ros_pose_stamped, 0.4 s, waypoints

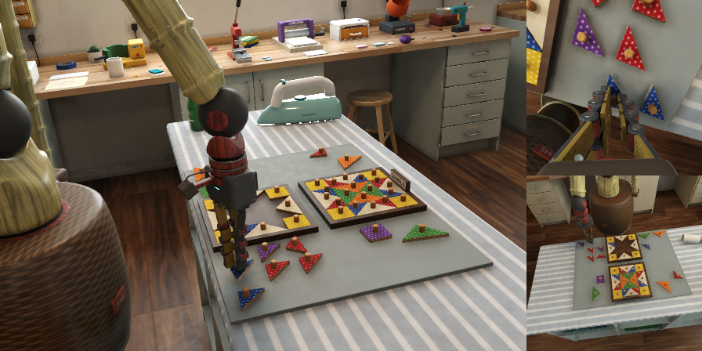R 459 0 56, 0 0 -100, 71 -70 0, 9. Base. Camera 684 -797 597, -19 89 -42, 98 17 -7
pose: {position: {x: 0.4585, y: 0.0004, z: 0.0563}, orientation: {x: 0.922, y: 0.387, z: -0.002, w: 0.001}}
gripper: {position: 0.0085}
base: {forward: 0.0000, left: 0.0000, turn_left: 0.000}

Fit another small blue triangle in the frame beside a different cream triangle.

pose: {position: {x: 0.4632, y: 0.0317, z: 0.0763}, orientation: {x: 0.869, y: 0.494, z: -0.001, w: 0.002}}
gripper: {position: 0.0000}
base: {forward: 0.0001, left: 0.0000, turn_left: 0.000}
